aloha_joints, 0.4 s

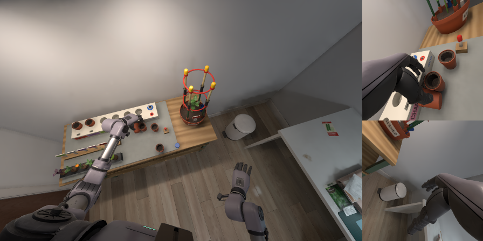R joints -43 22 133 150 47 -160, 281 -314 171, 24 -51 -83, 97 11 21, 96, tips 15 -12 123, 26 105 124, 5 106 125, -16 106 122, -40 102 103. L joints -5 26 96 37 -55 -19, 451 391 114, 0 1 -100, -95 31 0, 62, tips 15 -9 125, 24 -86 125, 5 -87 125, -11 -40 65, -27 -37 59. Torso joints 674. Base. Camera 217 14 924, 39 9 -92, 23 -97 0
[-0.085, 0.459, 1.670, 0.649, -0.954, -0.334, 0.65, 0.015, -0.009, 0.125, 0.024, -0.086, 0.125, 0.005, -0.087, 0.125, -0.011, -0.040, 0.065, -0.027, -0.037, 0.059, -0.747, 0.378, 2.321, 2.616, 0.822, -2.795, 1.00, 0.015, -0.012, 0.123, 0.026, 0.105, 0.124, 0.005, 0.106, 0.125, -0.016, 0.106, 0.122, -0.040, 0.102, 0.103, 0.674, 0.000, 0.000, 0.000]

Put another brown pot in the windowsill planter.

[-0.039, 0.409, 1.615, 0.673, -0.981, -0.450, 0.70, 0.015, -0.005, 0.125, 0.024, -0.088, 0.125, 0.005, -0.088, 0.125, -0.011, -0.040, 0.066, -0.027, -0.038, 0.060, -0.747, 0.380, 2.321, 2.619, 0.822, -2.794, 1.00, 0.015, -0.012, 0.123, 0.026, 0.105, 0.124, 0.005, 0.106, 0.125, -0.016, 0.106, 0.122, -0.040, 0.102, 0.103, 0.674, 0.000, 0.000, 0.000]
